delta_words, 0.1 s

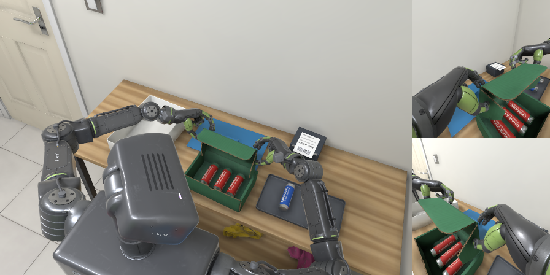R 197 921 746, -59 76 28, 8 -29 96, 42, tips 13 18 124, 24 75 125, 6 76 125, -10 40 66, -21 39 59. L 16 918 839, 60 75 -29, -70 31 -65, 42, tips 13 -18 124, 23 -75 125, 7 -75 125, -10 -40 66, -21 -39 59. Base. Camera 1114, 1 75 66, 100 -2 0

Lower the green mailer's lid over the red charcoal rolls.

R left 11 down 11 near 24 tipaway 4 tipright 2 close 1t502500500i500500500m500500500r500500500l500500500 L left 10 down 11 near 24 tipaway 4 tipright 2 close 1t502500500i500501500m500500500r500500500l500500500 B500500500
